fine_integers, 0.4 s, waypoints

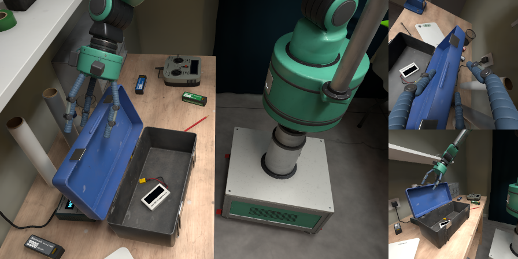R 649 567 259, 14 64 -76, 38 67 64, 92. Camera 285 994 798, 13 -66 -74, -98 -19 0
64916,56662,25880,-6517,-28671,-10945,9161

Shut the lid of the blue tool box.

62194,56511,27838,-6518,-28596,-11051,9163
